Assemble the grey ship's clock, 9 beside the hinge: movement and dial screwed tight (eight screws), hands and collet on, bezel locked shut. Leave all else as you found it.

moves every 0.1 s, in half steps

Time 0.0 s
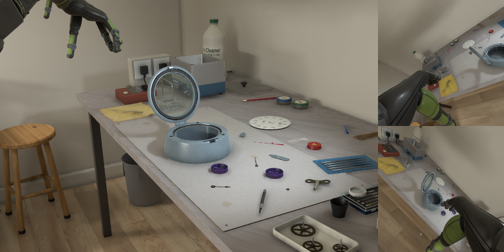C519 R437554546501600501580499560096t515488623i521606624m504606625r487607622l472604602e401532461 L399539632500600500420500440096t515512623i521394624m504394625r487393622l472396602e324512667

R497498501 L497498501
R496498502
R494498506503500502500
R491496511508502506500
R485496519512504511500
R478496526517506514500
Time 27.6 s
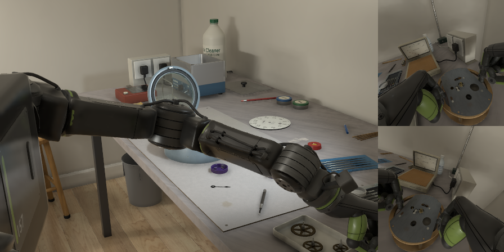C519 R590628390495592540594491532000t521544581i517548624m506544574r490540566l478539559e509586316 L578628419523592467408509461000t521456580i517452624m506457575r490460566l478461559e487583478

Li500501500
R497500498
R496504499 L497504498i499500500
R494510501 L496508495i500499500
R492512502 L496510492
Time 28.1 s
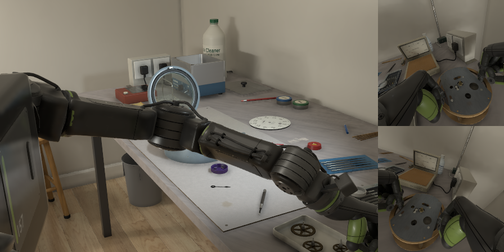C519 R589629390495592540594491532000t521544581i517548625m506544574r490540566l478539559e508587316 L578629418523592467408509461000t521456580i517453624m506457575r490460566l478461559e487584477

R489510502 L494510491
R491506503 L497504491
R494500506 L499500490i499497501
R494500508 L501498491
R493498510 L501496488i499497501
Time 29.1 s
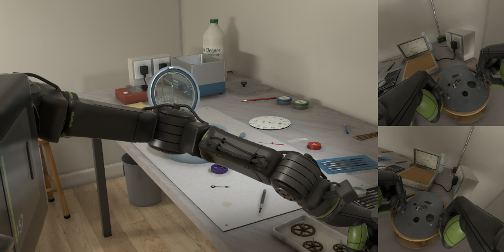C519 R588630391495592539594491532000t521544581i517549625m506544574r490540566l478539559e508588315 L578631417523592468409509460000t521456580i517451625m506457575r490460566l478461559e488585476

R494482508i500498499e501482506 L499480490e504478493
R493464510e501464506 L501462491e504460493
R495444511e501454506 L502444489i500501500e504452493
R493436510i500498499e504452505 L498438489i500502499e505452496
R493438510i500498500e504454505 L498440489i500503499e505454496
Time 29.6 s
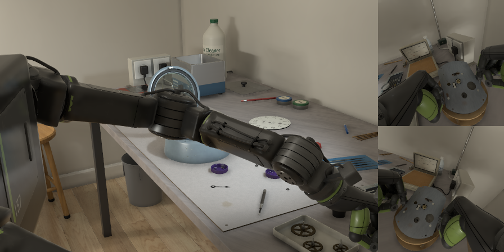C519 R588622390495592539595492532000t521544581i517548624m506544574r490540566l478539559e508579315 L578622417523592468409509460000t521456580i517449626m506457575r490460566l478461559e488576476

R495448511i500497499e502460508 L498450492i501505499e504460493
R495452511e502460508 L498456492i500504499e503460492
R495454511e502460508 L499458490e503460492
R495462511i500497499e501464510 L498464489i500502499e503464492
Re501480510 Le501478491
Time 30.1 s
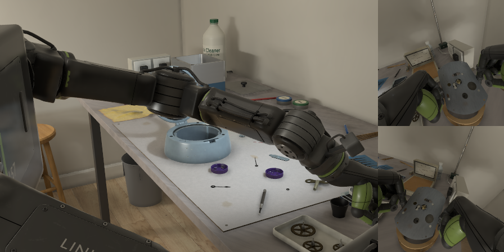C519 R588612390495592539595492532000t521544581i517547624m506544574r490540566l478539559e508568315 L578611417523592468409509460000t521456580i517451625m506457575r490460566l478461559e488565476

Li500503499
Ri500499500 Li500503499
hold
Ri500499500
Li500503499
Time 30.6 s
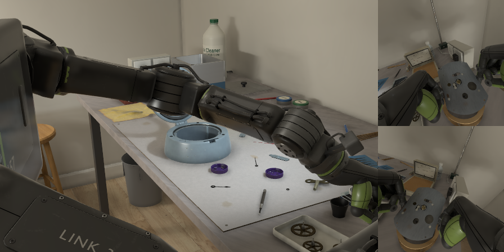C519 R588612390495592539594492532000t521544581i517547624m506544574r490540566l478539559e508568315 L578612417523592468409509460000t521456580i517452624m506457575r490460566l478461559e488564476

L499490490i500502499
Ri500499500 Li500503499
hold
Li500503499
Li500502499
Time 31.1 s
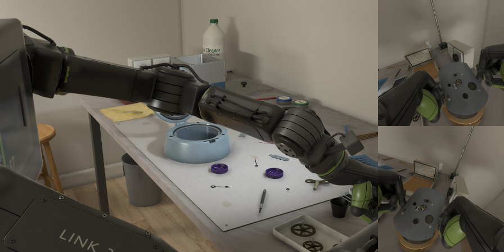C519 R588612390495592539594492532000t521544581i517547624m506544574r490540566l478539559e508568315 L578612417523592468409509460000t521456580i517453624m506457575r490460566l478461559e488564476

hold
hold
hold
hold
Ri499500500
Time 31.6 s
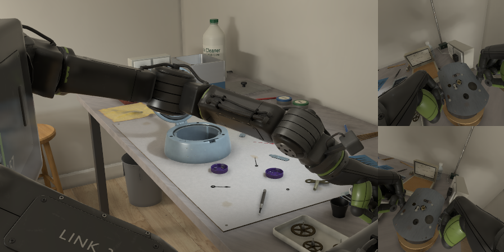C519 R588611390495592539594492532000t521544581i517547624m506544574r490540566l478539559e508568315 L578611417523592468409509460000t521456580i518455624m506457575r490460566l478461559e488564476

Ri500501500 Li500499500
hold
Ri500499500 B501500502
Ri500501500 Li500498501 B501500503
B501500505
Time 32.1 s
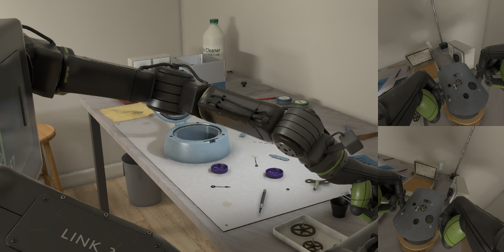C519 R588611391495592539594492532000t521544581i517549625m506544574r490540566l478539559e508568316 L578611417523592468409509460000t521456580i518454624m506457575r490460566l478461559e488564476

Ri500498500 Li499498501 B502501507
Li499499500 B503501508
Ri501495498 B503501509
Ri500497499 Li500499500 B503501511
Li499498501 B504501512
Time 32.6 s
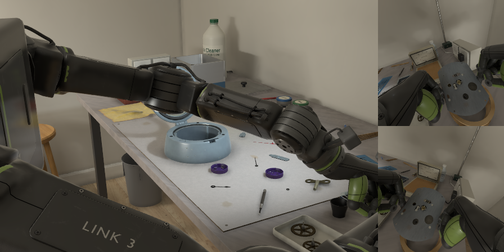C519 R589612397494592539593492535000t521544581i517546624m506544574r490540566l478539559e512568319 L578612423524592469410509457000t521456580i517453624m506457575r490460566l478461559e486564479

R492488512 Li499497501 B505501513
B505501514
Ri500499500 Li500502500 B505501515
Ri499500500 B505501516
Ri500499500 Li500502499 B505501517
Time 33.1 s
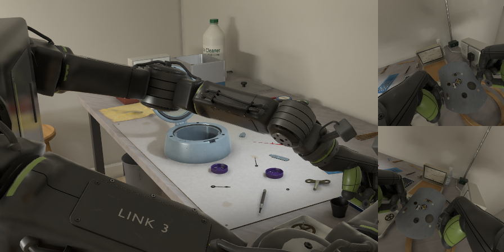C519 R591611408491592538591492540000t521544581i517548625m506544574r490540566l478539559e518568325 L578611433526592470413509452000t521456580i517449625m506457575r490460566l478461559e483564484

Ri500499500 Li500504499 B505502517
B505502517
Li501505499 B506501517
B506501518
Li501504499 B506502518
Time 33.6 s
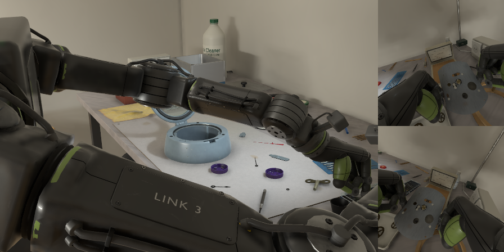C519 R592611420489592538588492546000t521544581i517548624m506544574r490540566l478539559e525568333 L578611445528592472416509446000t521456580i517451625m506457575r490460566l478461559e479564489

B505502517
Li501504499 B505501516
Li500503499 B505501516
B505501515
B505501514
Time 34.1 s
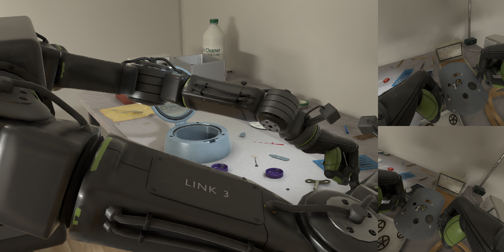C519 R592611432487592537585492552000t521544581i517548624m506544574r490540566l478539559e530568341 L576611456529592473420509441000t521456580i517453624m506457575r490460566l478461559e475564494

B504501514
Li500501500 B504501513
B503501511
B503501509
B503501508
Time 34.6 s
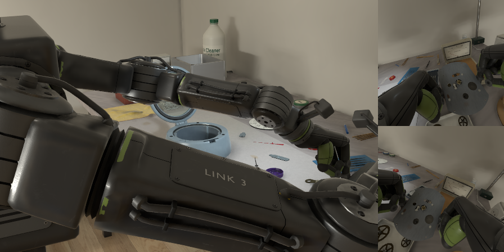C519 R592611441485592536583492555000t521544581i517548624m506544574r490540566l478539559e534568347 L575611464530592475422509438000t521456580i517453624m506457575r490460566l478461559e472564497

B502500507
B502500505
Li500499500 B501500504
hold
B501501502
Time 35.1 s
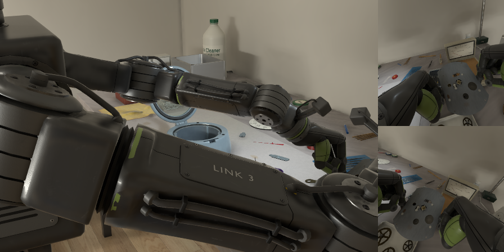C519 R591611444484592536582492557000t521544581i517548624m506544574r490540566l478539559e535568349 L574612467531592475423509436000t521456580i517454624m506457575r490460566l478461559e471564498

B503501509
B506502520
B510502531
Li499498501 B514503541
Li499497501 B516505550
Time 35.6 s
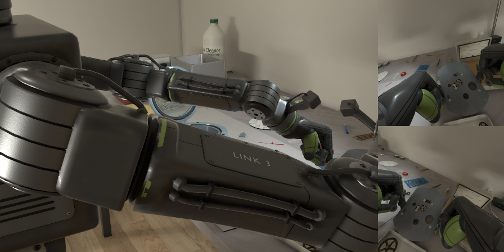C519 R589611460481592535577492564000t521544581i517548624m506544574r490540566l478539559e542568361 L570611481533592478429509430000t521456580i517454624m506457575r490460566l478461559e465564504

B518506559
B521506565
B523507571
B524508575
B524508578
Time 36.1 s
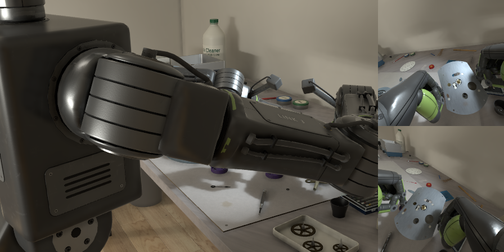C519 R576611506473592529558492581000t521544581i517548624m506544574r490540566l478539559e554568399 L552612522537592487449509414000t521456580i517451625m506457575r490460566l478461559e444564518

Li500501500 B525508579
B524508578
Li500502499 B523507575
B522507572
B521506567
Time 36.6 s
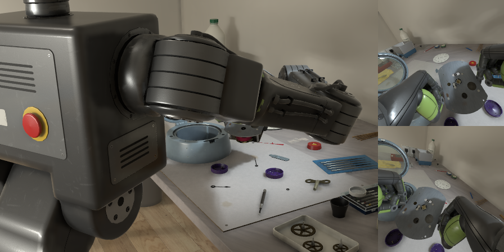C519 R546611553466592520532492594000t521544581i517548624m506544574r490540566l478539559e557568444 L518612561539592498476508403000t521456580i517450625m506457575r490460566l478461559e417564526

Li501504499 B520506561
Ri500501500 B517505552
B514504543
Li501504499 B510503533
Ri500502501 Li500504499 B507502523
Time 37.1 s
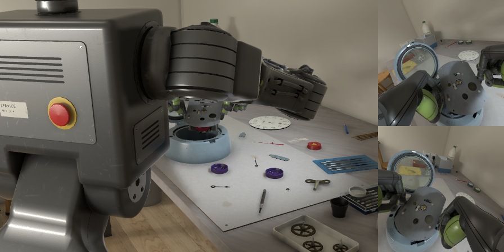C519 R520611579463592513514492599000t521544581i517547624m506544574r490540566l478539559e551568473 L491612581539592506495508401000t521456580i517451625m506457575r490460566l478461559e398564527

B504501512
hold
hold
Ri500499499
Ri500498499
